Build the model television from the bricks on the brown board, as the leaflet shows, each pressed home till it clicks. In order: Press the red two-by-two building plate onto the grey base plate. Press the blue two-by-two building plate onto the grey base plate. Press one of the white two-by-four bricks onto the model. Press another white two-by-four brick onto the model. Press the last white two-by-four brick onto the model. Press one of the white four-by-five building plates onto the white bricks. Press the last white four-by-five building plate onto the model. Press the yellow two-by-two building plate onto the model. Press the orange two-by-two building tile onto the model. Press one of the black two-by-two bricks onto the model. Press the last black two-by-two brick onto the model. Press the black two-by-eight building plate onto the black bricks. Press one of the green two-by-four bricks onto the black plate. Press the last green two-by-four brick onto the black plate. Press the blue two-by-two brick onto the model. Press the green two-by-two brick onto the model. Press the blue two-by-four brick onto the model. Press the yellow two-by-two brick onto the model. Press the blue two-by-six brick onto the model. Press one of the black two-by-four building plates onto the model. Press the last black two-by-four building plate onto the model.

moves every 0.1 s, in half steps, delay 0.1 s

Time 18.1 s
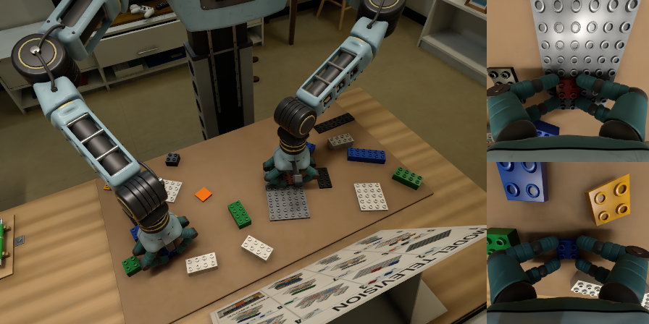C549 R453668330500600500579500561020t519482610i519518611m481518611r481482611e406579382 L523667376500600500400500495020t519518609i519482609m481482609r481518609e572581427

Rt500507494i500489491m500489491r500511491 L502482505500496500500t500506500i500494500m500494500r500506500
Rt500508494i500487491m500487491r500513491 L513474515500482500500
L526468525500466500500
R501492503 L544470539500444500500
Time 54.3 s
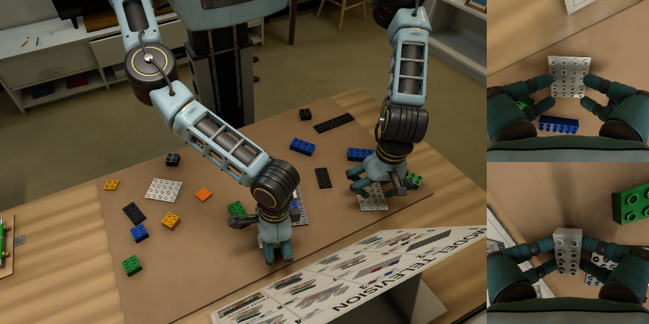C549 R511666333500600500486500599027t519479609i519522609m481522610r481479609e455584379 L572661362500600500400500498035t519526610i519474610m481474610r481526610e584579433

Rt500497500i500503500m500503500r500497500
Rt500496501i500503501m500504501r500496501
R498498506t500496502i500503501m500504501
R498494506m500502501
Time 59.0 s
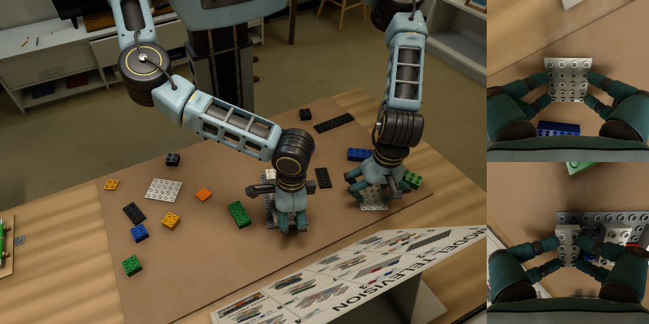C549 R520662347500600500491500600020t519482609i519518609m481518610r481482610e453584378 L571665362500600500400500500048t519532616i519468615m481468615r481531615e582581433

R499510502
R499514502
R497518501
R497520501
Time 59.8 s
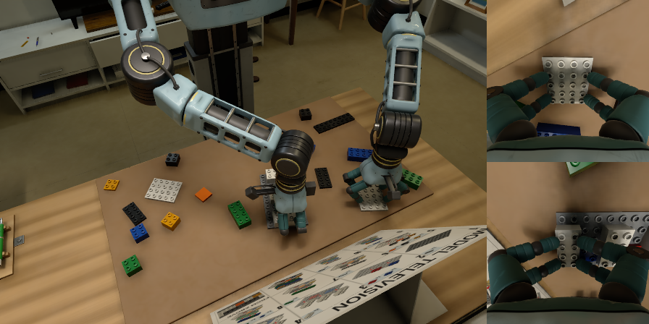C549 R520663347501600500491500600020t519483609i519519609m481519609r481483609e454584379 L571666363500600500400500500048t519532616i519468615m481468615r481531615e582582433

R499534502
R499538502
R499542502 L502502496
R501502498
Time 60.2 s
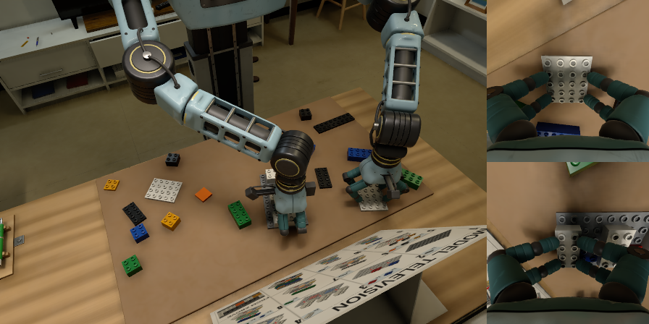C549 R520664347501600499491501600020t519483608i519519607m481519608r481483608e455585379 L571665363500600499400500500048t519532616i519468615m481468615r481531615e581582433

L502504496
hold
R501502498
Li500499501
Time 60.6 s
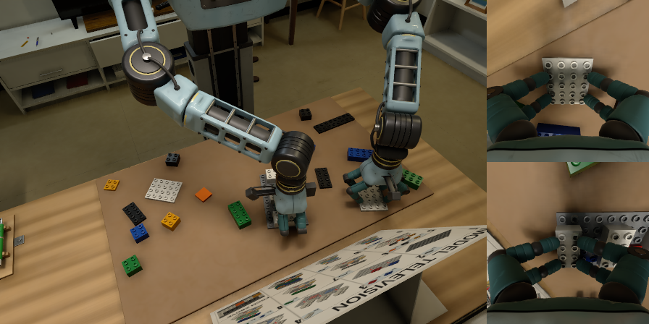C549 R520663347501600500491500600020t519483608i519519608m481519608r481483608e454584379 L571666362500600500400500500047t519532616i519469615m481468615r481531615e581582433

hold
Li500499501
Rt500509494i500484490m500484490r500515490 Lt500497497i500503497m500503497r500497497
Rt500504497i500493496m500493496r500507496 L499502502t500492495i500507496m500507496r500494496
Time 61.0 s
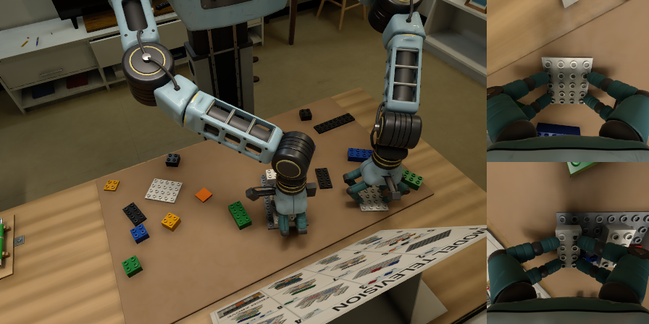C549 R520663347501600500491500600020t519483608i519519608m481519608r481483608e454584379 L572666362500600500400500500047t519531615i519468615m481469615r481531615e582582433

R500502500t500499500i500501500m500501500r500499500 L500504500t500494498i500510497m500510497r500490497
R499500502t500497500i500503500m500503500r500497500 Lt500490496i500517493m500517493r500484493
Rt500495500i500505500m500505500r500495500 Lt500487494i500521490m500521490r500479490
R499494502t500493502i500507503m500507503r500491502 Lr500479489
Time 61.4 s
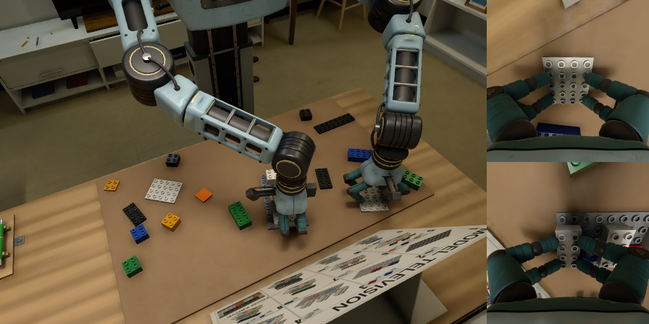C549 R520663347501600500491500600024t519480608i519521608m481521608r481481608e454584379 L572666362500600500400500500042t519529613i519471614m481471614r481529613e582582433

R499486502t500494502i500505502m500505502
R487474505500502500500 L501496503
R467468510500504500500 L499488502
R437466520500506500500 L489470504
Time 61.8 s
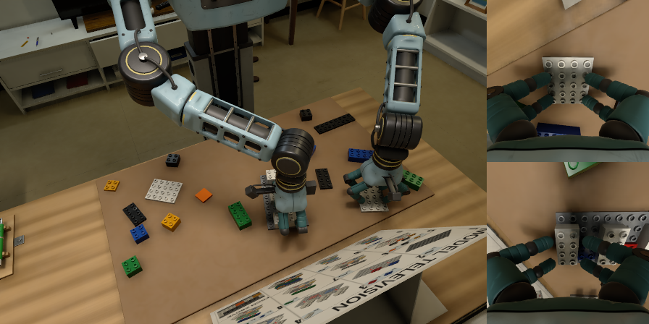C549 R519661347500600500491500600035t519475610i519526610m481526610r481474610e453584378 L572666362500600500400500500042t519529613i519471614m481471614r481529613e582582433

R408472530500510500500 L477452508
R383480539500514500500 L474454509
R366486542502516501500 L480468506
R358492545502516501500 L461478509502498501500
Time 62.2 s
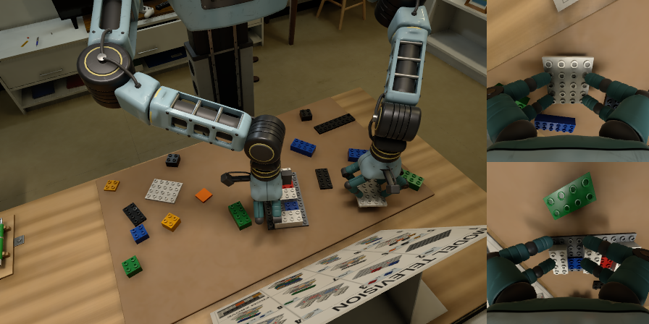C549 R502657352501600499498501600035t519475610i519526610m481526610r481474610e431581375 L569659363500600500400500500042t519529613i519471614m481471614r481529613e585578434

R356494546502516501500 L428476515502496501500
R356494546502516501500 L391476520500494500500
R356494546504516502500 L370480524500492500500
R356494546504516502500 L357486527500492500500
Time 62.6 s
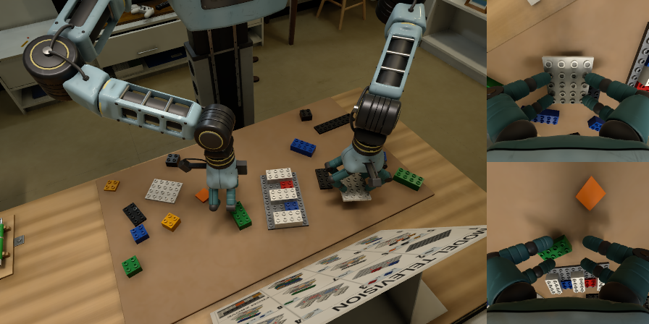C549 R482656359501600499506501600035t519475610i519526610m481526610r481474610e413578379 L557656365500600500400500498042t519529613i519471614m481471614r481529613e585577433

R356494546501518503500 L355490528500492500500
R358496545501516503500 L359492528
R364498543501516503500 L366494527499494502500
R380508540501514503500 L382498525501494503500
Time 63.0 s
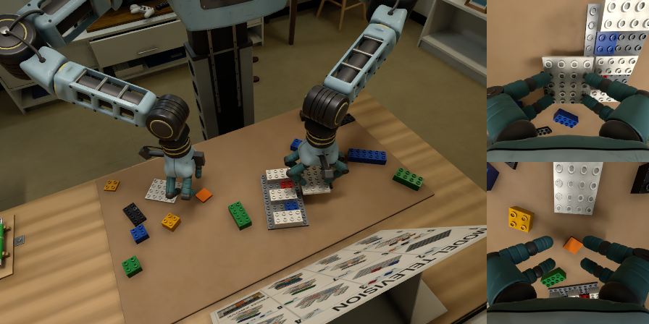C549 R459655366501600499515501599035t519475610i519526610m481526610r481474610e393573389 L534654369501600500400501493042t519529613i519471614m481471614r481529613e579578429

R402518534502512501500 L404504521
R435526524 L433508514500496500500
R464526513502504501500 L461514509
R484522506 L482512505
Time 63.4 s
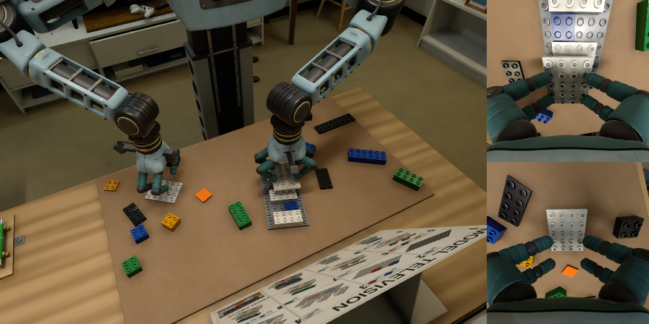C549 R444658371501600500521500598035t519475610i519526610m481526610r481474610e382568399 L518655373501600500400501491042t519529613i519471614m481471614r481529613e570579426

L494508504499500502500
hold
hold
hold
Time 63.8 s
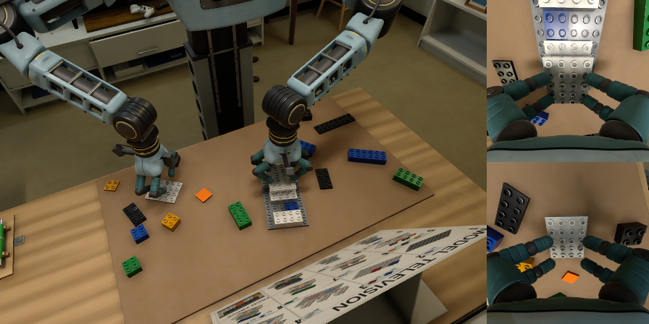C549 R443660372500600500522500598035t519475610i519526610m481526610r481474610e382568400 L517657373500600500400500490042t519529613i519471614m481471614r481529613e569580425

hold
hold
hold
R504498502 L504500502
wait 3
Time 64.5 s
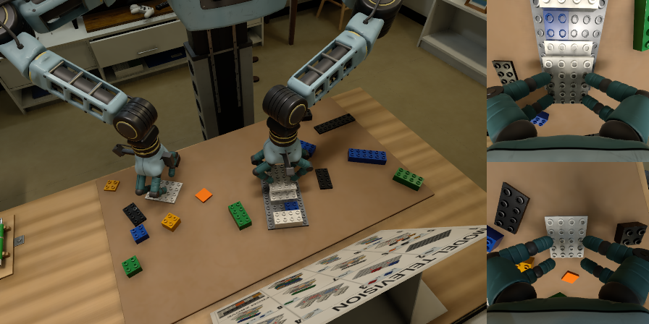C549 R443660371500600500522500598035t519475610i519526610m481526610r481474610e382568400 L517657373500600500400500491042t519529613i519471614m481471614r481529613e569580426

Rt500498501i500501501m500501501r500499501
R502502501t500493505i500506505m500506505r500494505 L501502503
R502506501t500494505 L501506503498502499500
R500510500t500495504i500505504r500495504 L501510503
R499512502 L501508503
R499512502 L501506503
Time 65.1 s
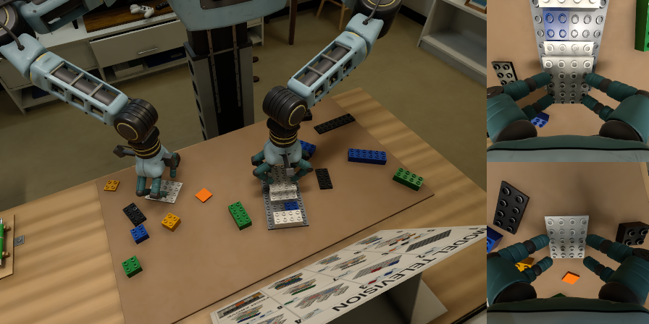C549 R443661371500600500522500598046t519469615i519531614m481531615r481469615e382569399 L517658373500600500400500491042t519529613i519471614m481471614r481529613e569581426

R501512503 L501506503500500500500
R502512501 L501508503
R502512501 L501512503
R500512500 L501516503
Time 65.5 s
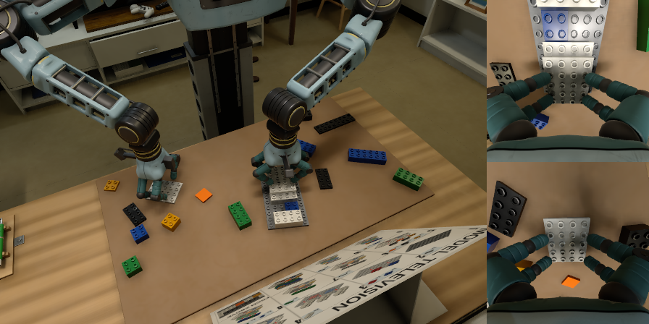C549 R443664371500600500522500598047t519468615i519531615m481531615r481468615e383569399 L517659373500600499400500492042t519529613i519471614m481471614r481529613e568581426

R500512500 L501518503
R500508500499500502500 L501522503
L501526503
L501530503
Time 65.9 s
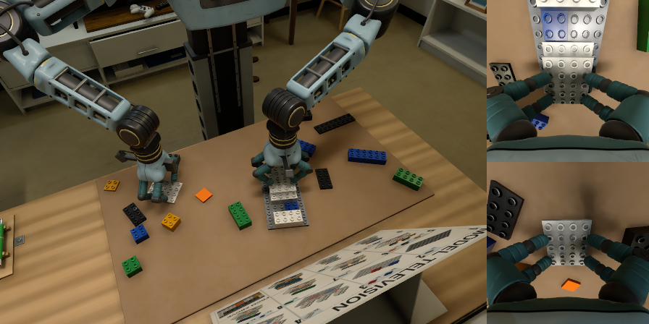C549 R443666371500600500522500598047t519468615i519531615m481531615r481468615e383570398 L517659373500600499400500492042t519528613i519471614m481471614r481529613e568581426

L503534503
L503536503
L503536503
L503540503
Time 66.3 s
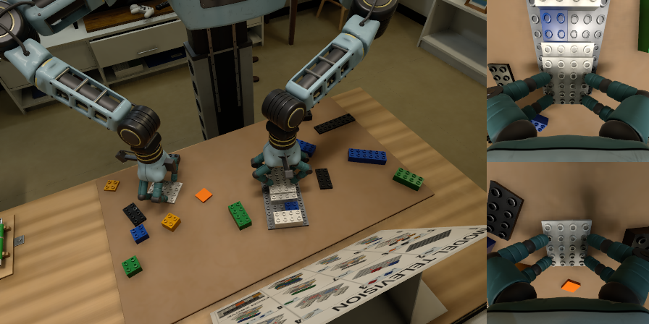C549 R443666371500600500522500598047t519468615i519531615m481531615r481468615e384571398 L517660373501600498400501492042t519528613i519471613m481471613r481528613e567582426

L502502501502500501500
L502502496500500500500
hold
hold
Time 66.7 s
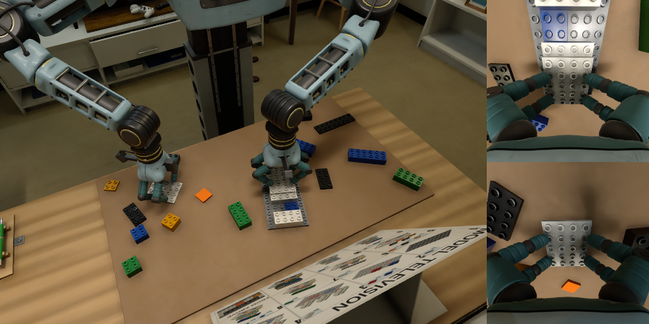C549 R443666371500600500522500598047t519468615i519531615m481532615r481468615e383571398 L517660373501600499400501492042t519528612i519471613m481471614r481528613e567582425

hold
hold
hold
R499502502t500509494i500492494m500492494r500509494 Lt500493497i500513495m500513495r500488495
R499504502t500504499i500494499m500494499r500506499 L502500501t500499500i500501500m500501500r500499500
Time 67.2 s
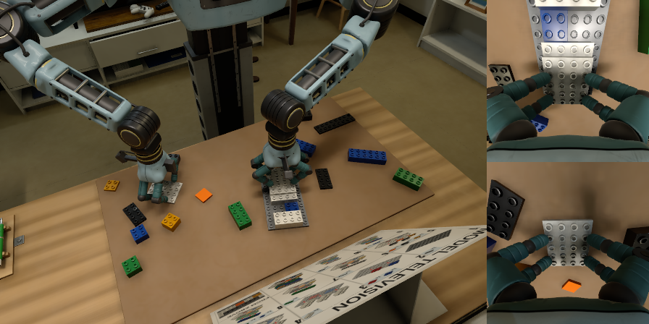C549 R443666371500600500522500598047t519468615i519531615m481531615r481468615e383571398 L517660372501600498400501491042t519528613i519471614m481471614r481528613e567581425

Rt500503497i500496497m500496497r500504497 Lt500503503i500496503m500496503r500503503
Rt500502499i500495498m500495498r500504498 L502498501t500506505i500493505m500493505r500506505
Rt500508496i500487494m500487494r500512494 L502492501
R499500502t500513494i500480490m500480490r500519490 L502484505
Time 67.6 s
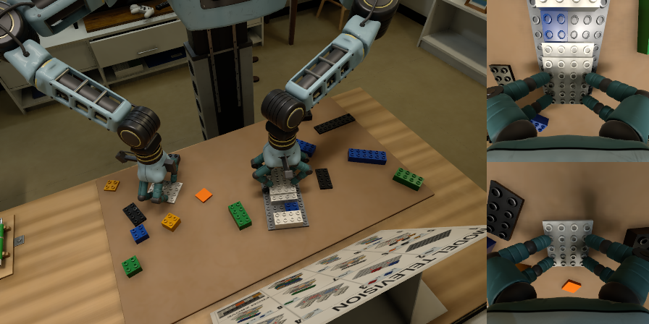C549 R443666371500600500522500598041t519472613i519529613m481529613r481471613e383571398 L517659372501600498400501492049t519532616i519467617m481467617r481532616e568581425

R499492502i500479489m500479489r500521489 L508474523t500502501i500499501m500499501r500503502
R502482501501498498500 L514468548
R513462499501490498500t500495502i500507502m500494496r500507496 L525474583i500501499r500501500
R522456499500486500500t500493502m500493495r500508495 L528482591502498501500
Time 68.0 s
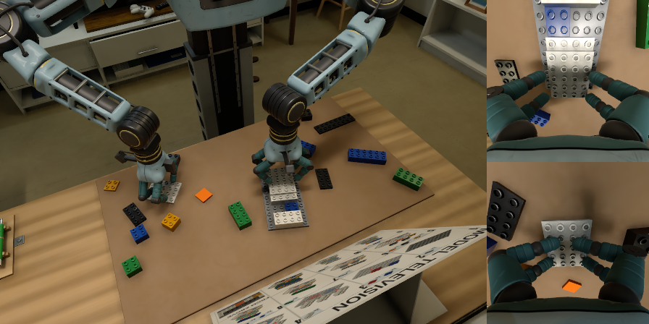C549 R442665371500600500521500598011t519484607i519511604m481529613r481471613e383570399 L518656375501600498400501492054t519535618i519464618m481464618r481535618e571580426

R520466500i500512505m500492494r500509494 L521492568
Rm500491493r500510493
R502494501500496500500m500490492r500511492 L504500515
Rm500489491r500512491
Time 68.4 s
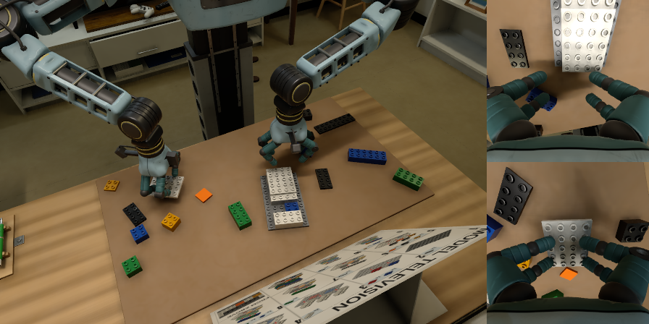C549 R445659370500600500515500599029t519477609i519522609m481529613r481471613e383569398 L522654386501600498400501491054t519535618i519465617m481464618r481535618e581578431

R499500502m500488490r500513490
Rm500487489r500513489
Rr500514488
R501506503m500486488r500515487
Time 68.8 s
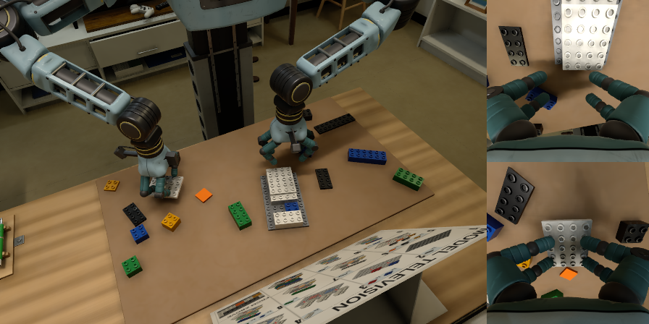C549 R445660370500600500515500599030t519477609i519523609m481529613r481471613e383569398 L522654386501600499400501491054t519535618i519465617m481464618r481535618e581578431

R499518502m500485486r500516485
R499526502m500484485
R501528503m500483484r500517483
R501522503m500483483r500518483
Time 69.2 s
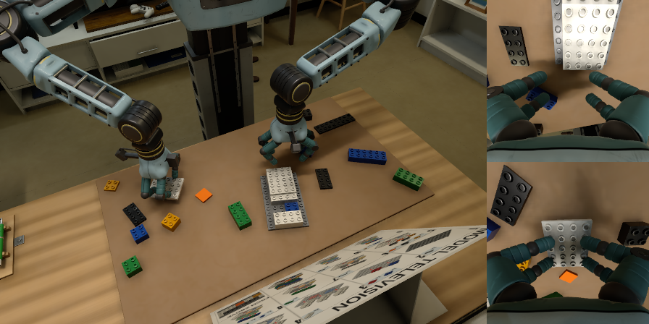C549 R445663370500600500515500599030t519477609i519523609m481529613r481471613e384570398 L522654386501600499400501491054t519535618i519465617m481464618r481535618e581578431

R501516503m500482483
hold
R501504503r500519482
Rm500481482
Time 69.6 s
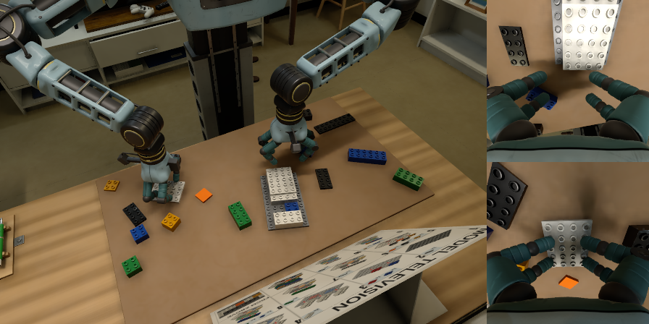C549 R445665370500600500515500599030t519477609i519523609m481529613r481471613e384571397 L522654386501600499400501491054t519535618i519465617m481464618r481535618e581578431

hold
Rr500520482
Rm500480482
Rt500491507i500510507m500486492r500515492
Rt500490507m500486493r500514493
R501496503m500487494r500514494
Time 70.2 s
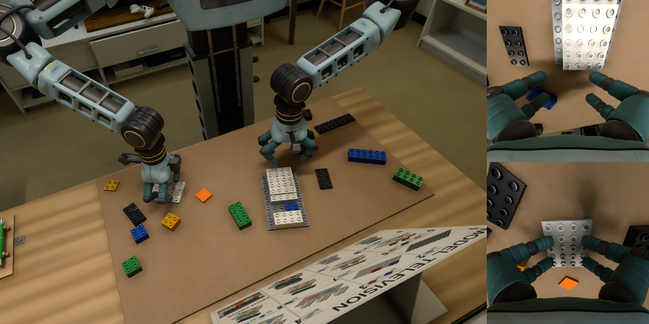C549 R445665370500600500515500599039t519472613i519528613m481529613r481471613e384571397 L522654386501600499400501491054t519535618i519465617m481464618r481535618e581578431

Rm500487495r500513495
Rt500495503m500488496r500513495
Rt500499501m500489497r500512496
R499500502m500489497
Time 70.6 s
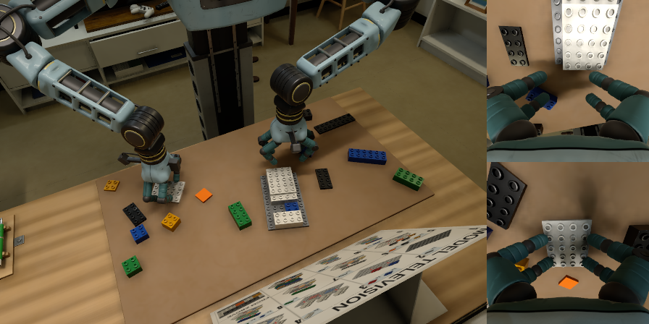C549 R445665370500600500515500599050t519467617i519532616m481529613r481471613e384571397 L522654386501600499400501491054t519535618i519465617m481464618r481535618e581578431

R499502502500498500500m500490498r500511497
R498504499m500490498r500510497
Rm500491498r500509498
R500502500500498500500m500491498r500508498
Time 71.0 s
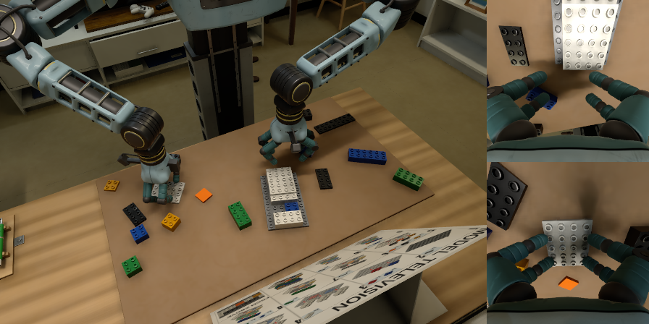C549 R445666370500600500514500599049t519467617i519532616m481529615r481472614e384571397 L522654386501600499400501491054t519535618i519465617m481464618r481535618e581578431

Rm500492499r500507499
hold
Rm500493499r500506500
Rt500503497i500496497m500494498r500505498 Lt500497497i500504497m500503497r500496497
Rt500508494i500493495m500499499r500500499 L503500512t500491493i500508494m500509493r500491494
R500504504497498501500t500504499i500493498m500494497r500504497 L509500530t500495499i500508498m500507498r500492498
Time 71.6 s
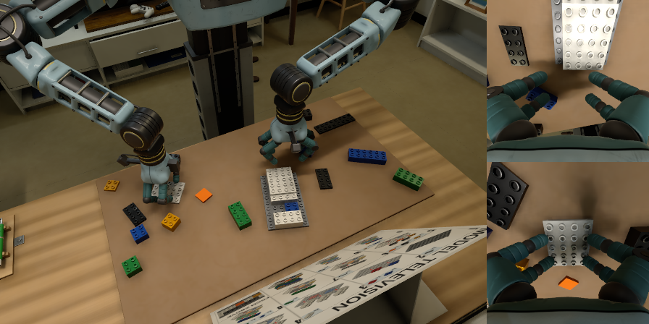C549 R445666370500600501513499599043t519470614i519530614m481530615r481472615e384571397 L522654387501600499400501491047t519531615i519468615m481467616r481532616e581578431

Rt500506499i500488497m500487495r500512495 L517502555t500495496i500505496m500505496r500495496
Rt500505500i500487497m500486494r500513494 L525504578t500498497i500503497m500503497r500497497
Rt500503500i500492499m500491497r500509496 L533506606502498501500
R499504502t500503500i500494499m500492497r500509496 L539508630t500498497i500501497m500502497r500499497
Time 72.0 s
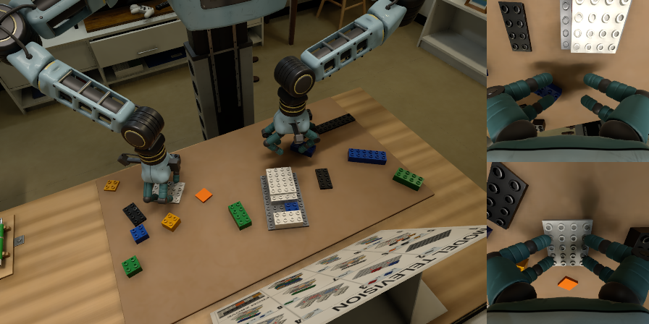C549 R445666370499600500513500599041t519471614i519528613m481529614r481471614e385572397 L526655397501600498400501491037t519526611i519474611m481473612r481526612e588578436

L543508647502498501500i500501498m500502498r500499498
Rt500501501i500497501m500496499r500506498 L545510657502498501500t500496499i500505498m500505498r500495498
R499496502t500500501i500498501m500497499r500504498 L543510656t500499500i500501499m500500499r500500499
R499486502 L543510652504496502500m500500499r500500499
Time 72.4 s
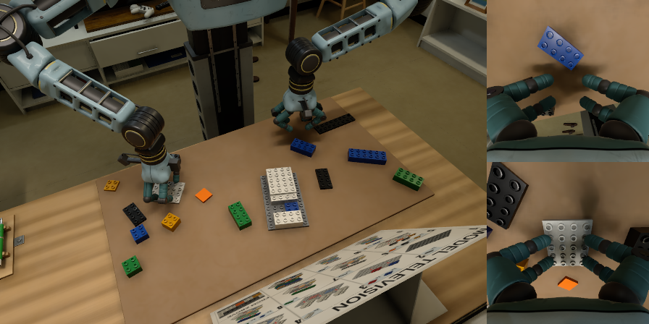C549 R445665370499600500513500599041t519471614i519528614m481529614r481472614e384571397 L534656421500600498401500489031t519523609i519477609m481476610r481524610e600578450

R512468498501490498500 L538512634r500501500
R530448496500478500500t500502499i500496498m500496497r500504498 L533514615t500501500
R565444487500456500500t500503498i500496497m500495497 L524516587
R591454481500438500500t500503495i500500496m500500497r500499497 L516518555
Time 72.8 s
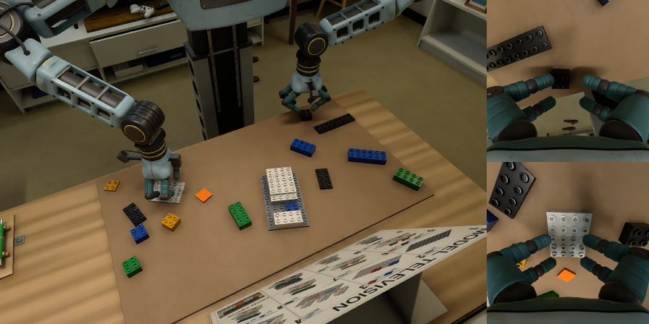C549 R447660370500600500506500600037t519472614i519525614m481525613r481476612e384571397 L539658439500600499401500488033t519524609i519476609m481475609r481525609e607578463

R577472483500448500500t500501497m500501498r500499498
Rt500500497i500501497m500500498r500500498
Rt500502498i500499498 L500502504
Ri500496498m500497498r500503498
